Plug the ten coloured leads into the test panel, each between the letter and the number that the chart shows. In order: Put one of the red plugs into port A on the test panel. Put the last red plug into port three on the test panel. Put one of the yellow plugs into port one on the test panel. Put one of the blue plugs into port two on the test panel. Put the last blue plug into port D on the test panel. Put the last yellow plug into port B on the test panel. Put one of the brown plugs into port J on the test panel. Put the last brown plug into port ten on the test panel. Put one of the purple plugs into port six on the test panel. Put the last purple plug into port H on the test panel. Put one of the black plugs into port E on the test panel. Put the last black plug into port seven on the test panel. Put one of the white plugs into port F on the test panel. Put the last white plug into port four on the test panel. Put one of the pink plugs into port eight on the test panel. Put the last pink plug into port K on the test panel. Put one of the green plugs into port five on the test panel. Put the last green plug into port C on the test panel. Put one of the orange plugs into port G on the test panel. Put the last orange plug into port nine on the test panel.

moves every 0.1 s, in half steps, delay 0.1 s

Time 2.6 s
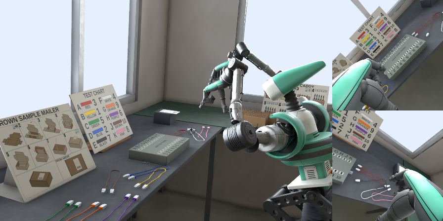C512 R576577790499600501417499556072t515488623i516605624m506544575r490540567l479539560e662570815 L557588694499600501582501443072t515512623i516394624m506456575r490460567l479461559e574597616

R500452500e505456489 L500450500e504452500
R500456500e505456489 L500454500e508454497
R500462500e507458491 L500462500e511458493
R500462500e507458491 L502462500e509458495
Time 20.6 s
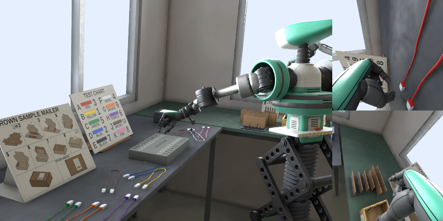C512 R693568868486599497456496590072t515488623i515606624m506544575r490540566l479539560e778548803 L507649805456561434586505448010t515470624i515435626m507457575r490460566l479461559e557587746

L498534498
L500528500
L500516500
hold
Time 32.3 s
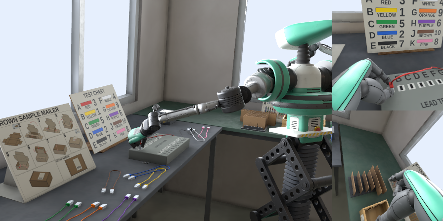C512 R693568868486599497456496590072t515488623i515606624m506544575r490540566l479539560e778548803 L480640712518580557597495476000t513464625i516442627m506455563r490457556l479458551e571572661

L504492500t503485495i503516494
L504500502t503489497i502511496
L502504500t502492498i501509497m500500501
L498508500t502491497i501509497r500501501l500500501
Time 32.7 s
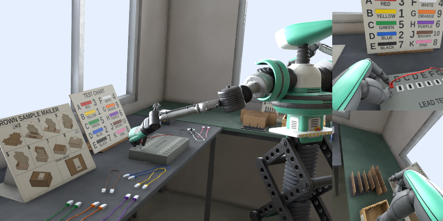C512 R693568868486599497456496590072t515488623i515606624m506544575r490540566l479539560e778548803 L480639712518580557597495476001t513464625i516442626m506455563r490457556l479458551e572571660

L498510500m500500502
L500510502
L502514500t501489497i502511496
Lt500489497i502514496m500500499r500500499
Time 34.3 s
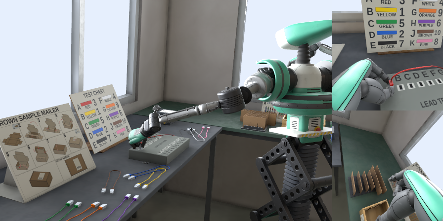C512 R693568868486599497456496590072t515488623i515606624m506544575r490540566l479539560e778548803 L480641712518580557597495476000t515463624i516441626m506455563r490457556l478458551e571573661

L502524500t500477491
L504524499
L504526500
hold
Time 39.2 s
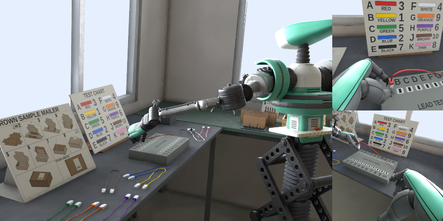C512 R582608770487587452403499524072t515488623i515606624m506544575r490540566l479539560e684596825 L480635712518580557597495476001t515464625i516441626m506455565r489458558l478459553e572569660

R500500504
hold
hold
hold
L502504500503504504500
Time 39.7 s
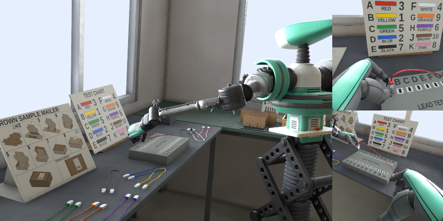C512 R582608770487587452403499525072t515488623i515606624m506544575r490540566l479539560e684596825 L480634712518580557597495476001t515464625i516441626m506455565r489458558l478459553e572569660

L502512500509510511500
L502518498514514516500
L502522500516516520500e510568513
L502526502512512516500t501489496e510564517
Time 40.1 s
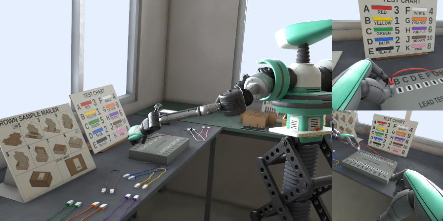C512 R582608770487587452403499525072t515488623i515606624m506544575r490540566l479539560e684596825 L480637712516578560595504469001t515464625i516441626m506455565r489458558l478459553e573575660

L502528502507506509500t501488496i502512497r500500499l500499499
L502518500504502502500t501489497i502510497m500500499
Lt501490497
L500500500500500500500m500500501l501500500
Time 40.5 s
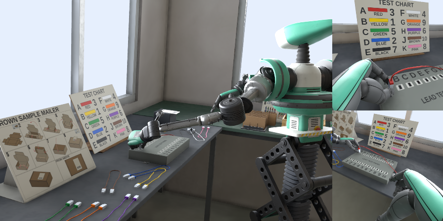C512 R582608770487587452403499525072t515488623i515606624m506544575r490540566l479539560e685596825 L480641712515576563593511465001t515464625i516441627m506455564r490458557l478458552e574584663

Lm500500501
hold
L500496500498496500500
L500496500498490498500
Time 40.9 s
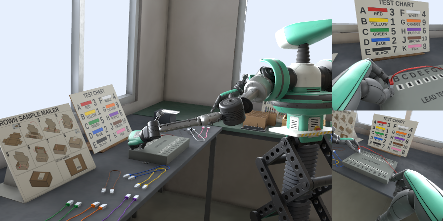C512 R582608770487587452403499525072t515488623i515606624m506544575r490540566l479539560e685596825 L480642712515576563593511465001t515464625i516441627m506455565r490458557l478459552e574584663

L502498498498488498500
L502500498498490498500
hold
hold
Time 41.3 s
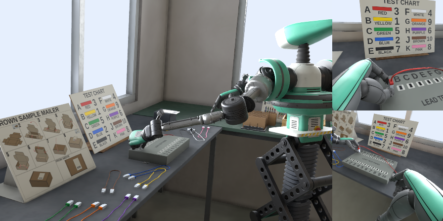C512 R582608770487587452403499525072t515488623i515606624m506544575r490540566l479539560e685596825 L480641712511577563595509471001t515464625i516441627m506455565r490458557l478459552e576583661

hold
L500502498t502487496i501512496
L500506498t502486496i501513496m500500499r500499499l500500499
L500510500i502513496m500500498
L500512502
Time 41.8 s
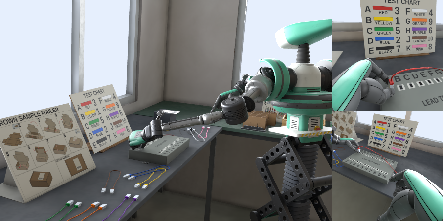C512 R582608770487587452403499525072t515488623i515606624m506544575r490540566l479539560e685596825 L480642712511577563595509472001t515464625i516441626m506455565r490458557l478459552e576583661

L500512500i502514496
L502514500t502486495i502515495r500500499
Lt501483494i502517494
L500512500498500498500t501482493i504520493
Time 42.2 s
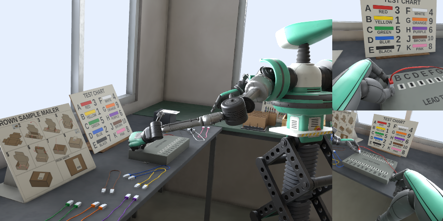C512 R582608770486587452403499525072t515488623i515606624m506544575r490540566l479539560e684596825 L480643711511577563595510472000t516463625i516441627m506455563r490457556l478459551e576584662

Lt501480492i504522491
Lt501478491i504524490
R498500500 L502510502t500476489i502526488
Li504526489
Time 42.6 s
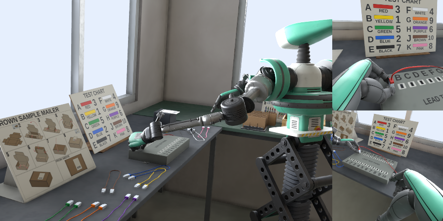C512 R582608770487587452403499525072t515488623i515606624m506544575r490540566l479539560e685596825 L480643711511577563596509472000t518463624i518441627m506455563r490457556l478459551e575584662

hold
hold
Lt500472488i505530486
Lt502464481i508539478
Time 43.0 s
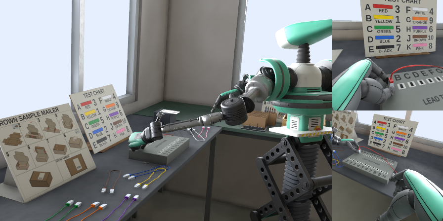C512 R582608770487587452403499525072t515488623i515606624m506544575r490540566l479539560e685596825 L480643711511577563595509472000t518462624i516441627m506455563r490457556l478459551e575584662

Lt502463480i508540477
Lt502463479
L502512500i508541476
L502516502
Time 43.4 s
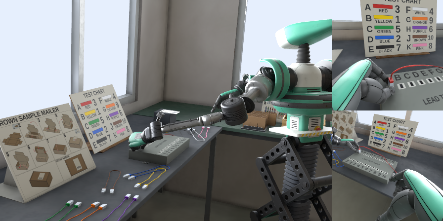C512 R582608770486587452403499525072t515488623i515606624m506544575r490540566l479539560e685596825 L480643711512577563595509472000t518461624i516441627m506455563r490457556l478459551e575584662

L502518502
L502520502
L500524502
L500526502t502464481
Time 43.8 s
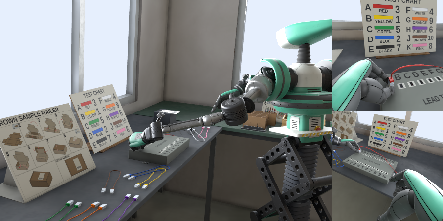C512 R582608770486587452403498525072t515488623i515606624m506544575r490540566l479539560e684596825 L480643711511576564596510472000t518461624i516440627m506455563r490457556l478459551e575584662

hold
L502526502
hold
hold
L502518502
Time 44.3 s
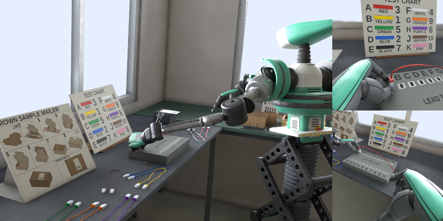C512 R583608770486587452403498525072t515488623i515606624m506544575r490540566l479539560e685596825 L480644711511576564595510472000t519461624i516440627m506455563r490457556l478459551e575585663

L504512502
L504512500
L506512501
L506516501
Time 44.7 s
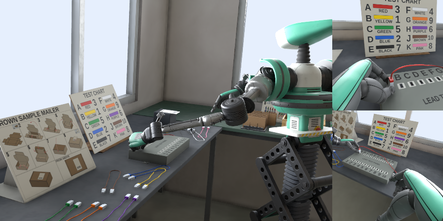C512 R582608770487587452403499525072t515488623i515606624m506544575r490540566l479539560e685596825 L480643711511577563595509472000t518461624i516440627m506455563r490457556l478459551e576584662

L506520501
L504524502
L504526502
L504528502
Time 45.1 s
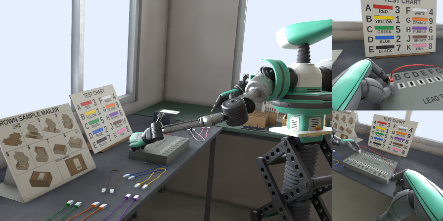C512 R582608770486587452403498525072t515488623i515606624m506544575r490540566l479539560e684596825 L480644711511576564596510472000t518460624i516439627m506455563r490457556l478459551e576585662

hold
L504528500496500498500
hold
hold
L502518500498500502500
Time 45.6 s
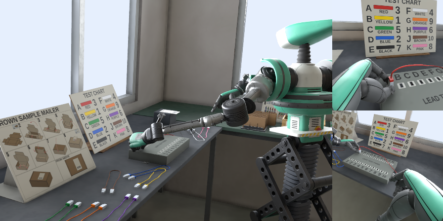C512 R583608770486587452403498525072t515488623i515606624m506544575r490540566l479539560e685596825 L480644711510576564596511473000t519460624i516439627m506455563r490457556l478459551e576585662

L502510500499500506500
L502506500501500512500
L504506499502500514500
L504506499502500514500
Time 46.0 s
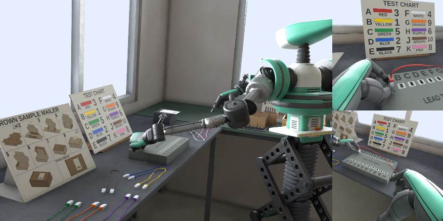C512 R582608770487587452403499525072t515488623i515606624m506544575r490540566l479539560e685596825 L480643711506576564595516472000t519460624i516440627m506455563r490457556l478459551e578586661

L504508500503500510500
L502514500
L502518500
L500522502
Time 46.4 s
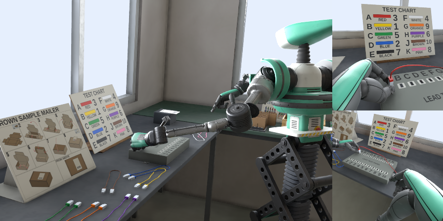C512 R582608770486587452403498525072t515488623i515606624m506544575r490540566l479539560e684596825 L481644711501575566594522473000t519460624i516439627m506455563r490457556l478459551e581590661

L500526502
L500528502
L502530502
hold
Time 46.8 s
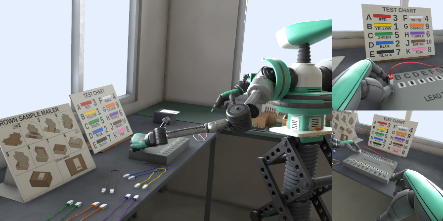C512 R583608770486587452403498525072t515488623i515606624m506544575r490540566l479539560e684596825 L481644711501575566593523473000t522457623i516438627m506455563r490457556l478459551e581591662

hold
L500528502
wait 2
L500498500t499471484i508542478
L500472498494500499500t498474487i507538481
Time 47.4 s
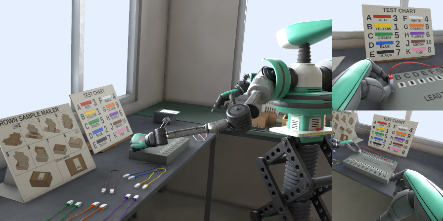C512 R583608770486587452403498525072t515488623i515606624m506544575r490540566l479539560e685596825 L481644711500575567593524473000t522457623i516438627m506455563r490457556l478459551e581591662

L504458502488502502500t498478489i506536484
L510458503477504509500t498481491i506531487m500499499
L517470506464504516500t497488495i504523492r500499499l500499499
L519480508453506520500t498486494
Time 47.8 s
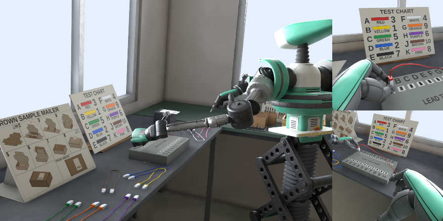C512 R582608770487587452403499525072t515488623i515606624m506544575r490540566l479539560e684596825 L481639711500580559592523469000t520460624i515439627m506455563r490457556l478459551e582584658

L521486511449508522500t498484494i504523492
L519488510447508522500t500478491i504524491e481386490
L517490508455508519500e475396503
L513492506464506516500t500479491e472412515
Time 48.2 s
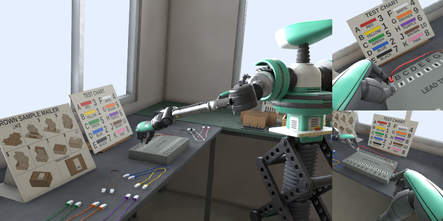C512 R582608770487587452403499525072t515488623i515606624m506544575r490540566l479539560e684596825 L485636712489595529587523457000t519462624i516440627m506455562r490456555l478458550e581564653

L511498505472504513500t501480492i502523491e484438512
L513500508474504511500t501486495i499517494
L513500508472506511500t502490497i496513495
L517502508460506517500t505490497i493513495
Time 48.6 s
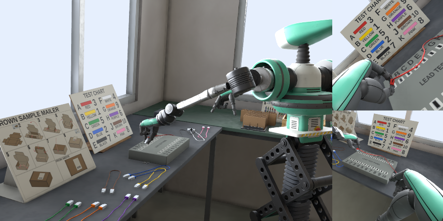C512 R582608770487587452403499525072t515488623i515606624m506544575r490540566l479539560e684596825 L488635713481598509583521448000t515461624i525441627m506455562r490456555l478458550e578553654

L523508511447508524500i500513496
L525510513442510527500t503486495r500500501
L525514513440510527500t502483494i501513496
L525516513442510525500t503481493i502516495m500500501e474514517
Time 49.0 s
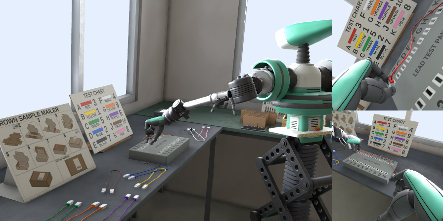C512 R582608770487587452403499525072t515488623i515606624m506544575r490540566l479539560e684596825 L491636714469594483578514439001t519463625i516440627m506455562r490456555l478458550e580561653

L523516513449508524500t503481492i503518494e465512526
L517520508457506519500t502480491i504521492e462506528
L511526505468506512500t500479491i504523491
L504528502479504507500
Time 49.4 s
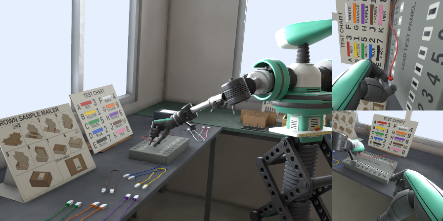C512 R582608770487587452403499525072t515488623i515606624m506544575r490540566l479539560e684596825 L495638716453575453572502431000t523460624i515439627m506455563r490456556l478458550e574563657

L502528500485502506500t497487495i502517494
L500516500t496492498i502512497m500500499r500500499e480492518
Lt498491497i502514496e491492507
Lt500488496i502516495
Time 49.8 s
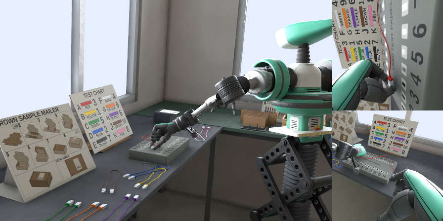C512 R582608770487587452403499525072t515488623i515606624m506544575r490540566l479539560e685596825 L496643716447564444571496429000t520460624i515439627m506455563r490456556l478458550e568562662

Lt502484494i503518494
Lt502487495i502514495
L500504498t501496499i501505499
Lt500501500i500499500
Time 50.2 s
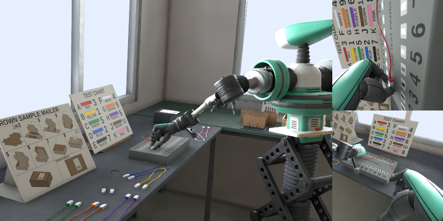C512 R582608770487587452403499525072t515488623i515606624m506544575r490540566l479539560e684596825 L496643716447564444571496429000t519461624i515439627m507455562r490457555l478458550e568562662

Lt500502500i500499500
Lt501503500i500499500
Lt501503500i500499499
Lt500507500i499496499m500500502r500501502l500501501
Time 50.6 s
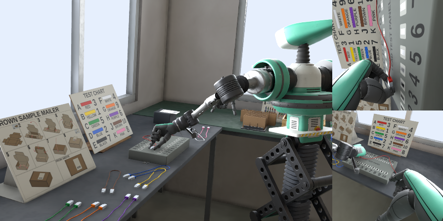C512 R582608770487587452403499525072t515488623i515606624m506544575r490540566l479539560e684596825 L496643716447564444571496429002t518462624i515436627m507455562r490457555l478458550e568562662

Lt499511500i500497498m500500504r500501504l501502505
Lt498511501i500499499m500502508r500502507l501502503
Lt497509501i500502500m500503506r500501504l501502506
Lm500501506l500500503
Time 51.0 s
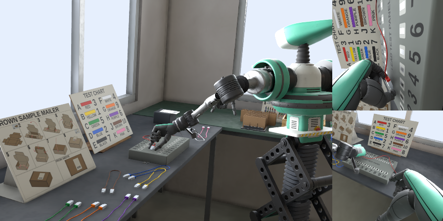C512 R582608770487587452403499525072t515488623i515606624m506544575r490540566l479539560e684596825 L496644716448564444571496429012t516471624i515433625m507455566r490458559l478460554e568562662

Lt499498500i500503499m500500505r500501505l501501505
Lt500496500i500502499m500499504r500502504
Li500502499
L500496500t500498500r500500501l500500501
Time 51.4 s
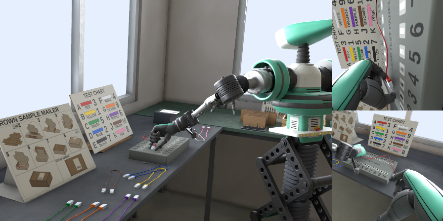C512 R582608770487587452403499525072t515488623i515606624m506544575r490540566l479539560e684596825 L496644716448564444571496429012t515473624i515436625m507457573r490460565l479461559e568562662

L500482500500498500500t500499500
L500468504500492502500
L501468512501476506500
L500476520503462508500
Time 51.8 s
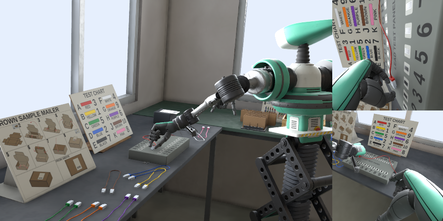C512 R582608770487587452403499525072t515488623i515606624m506544575r490540566l479539560e684596825 L495641716448564443571496430010t515471625i515436625m507456574r490460566l479461560e569562661

L499484524503456510500e442500561
L499488524501456510500
L500492518501464508500
L499494512499474506500
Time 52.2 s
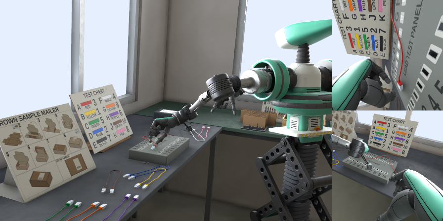C512 R582608770487587452403499525072t515488623i515606624m506544575r490540566l479539560e684596825 L496637720462562432588503453010t515471625i515436625m507456574r490460566l479461560e559562671

L500496504
L502498502500496500500
hold
hold
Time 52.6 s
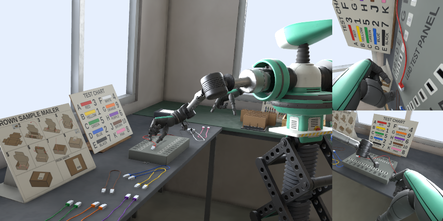C512 R582608770487587452403499525072t515488623i515606624m506544575r490540566l479539560e684596825 L496636721468561428593506464010t515471625i515436625m507456574r490460566l479461560e555562677

L498496498506500499500
L497494494513500496500
L497492492521500493500
L495490489525500491500
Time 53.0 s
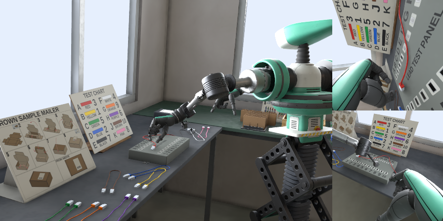C512 R582608770487587452403499525072t515488623i515606624m506544575r490540566l479539560e684596825 L496636721469565430593506464010t515471625i515436625m507456574r490460566l479461560e557562674

L495490489521502493500
L497492492517502494500
hold
hold
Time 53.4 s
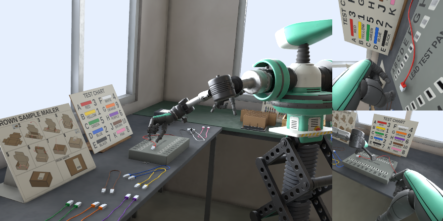C512 R582608770487587452403499525072t515488623i515606624m506544575r490540566l479539560e684596825 L495634719472575440593506465010t515471625i515436625m507456574r490460566l479461560e563562667

hold
hold
L502514500
L504528500498498500500
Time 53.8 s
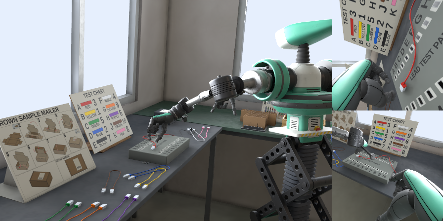C512 R582608770487587452403499525072t515488623i515606624m506544575r490540566l479539560e684596825 L495634719473577442593506465010t515471625i515436625m507456574r490460566l479461560e563562667

L504534502
L502532502498500502500
L500528500498500502500
L500524500
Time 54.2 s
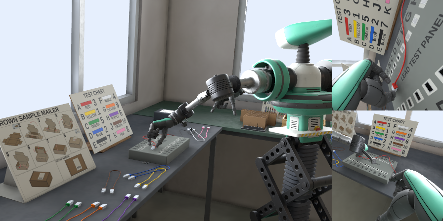C512 R582608770487587452403499525072t515488623i515606624m506544575r490540566l479539560e684596825 L495641719473576441594506465010t515471625i515436625m507456574r490460566l479461560e560562670

L500514500
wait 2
Lt502500500
Lt502497500i500501500
Lt502495500i501504500
hold
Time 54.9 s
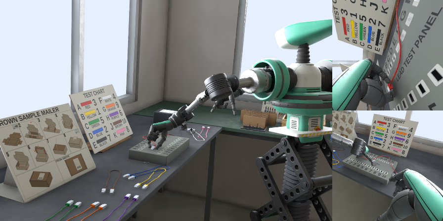C512 R582608770487587452403499525072t515488623i515606624m506544575r490540566l479539560e684596825 L495643720473576440594506465009t513470624i515437625m507456574r490460566l479461560e559562672

Lt502494500i501504500
Lt502495500i500504500
Lt502494500
Lt502496499i500503499
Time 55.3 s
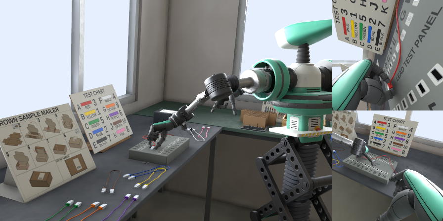C512 R582608770487587452403499525072t515488623i515606624m506544575r490540566l479539560e684596825 L495643720473576440594506465003t513466625i516440625m507456574r490460566l479461560e559562672

Lt503490497i501508497m500500498r500500498l500500498
Lt503485495i502513495m500500497r500500497l501500497
hold
Lt503485495i502513495m500500497r500500497l501499497
